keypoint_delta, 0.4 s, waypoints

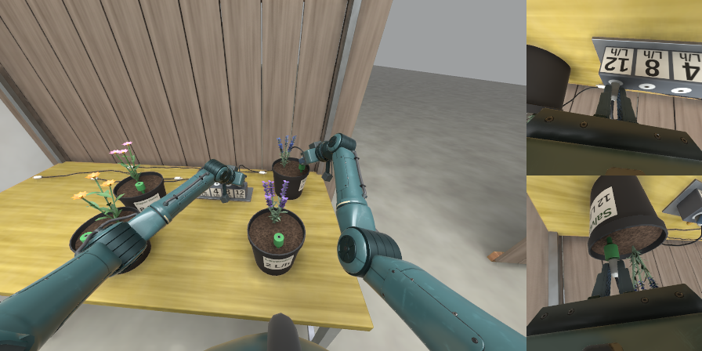R 166 359 620, -31 64 70, -91 1 -41, 14. L -103 459 607, 23 71 66, -94 0 33, 12. Base. Camera 546, 0 57 82, 100 0 0

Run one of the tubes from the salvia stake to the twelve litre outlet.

R499512501490504493514504504 L501511501509504494487504502 B500500500
